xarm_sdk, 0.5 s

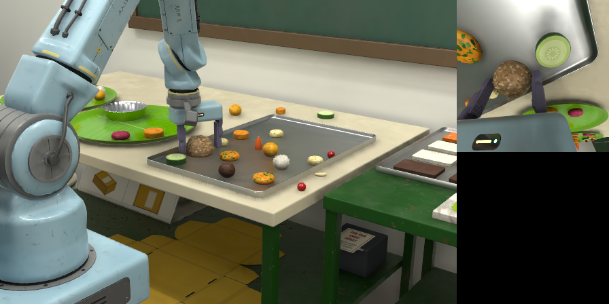R 501 116 24, 0 0 -100, -90 43 0, 68. Camera -417 -755 435, 73 60 -32, 63 -77 0
arm.set_servo_cartesian([501.2, 115.8, 23.7, -179.9, -0.1, -115.7])
arm.set_gripper_position(801)

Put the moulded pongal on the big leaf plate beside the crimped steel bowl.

arm.set_servo_cartesian([504.5, 114.0, 21.6, -179.9, -0.1, -115.8])
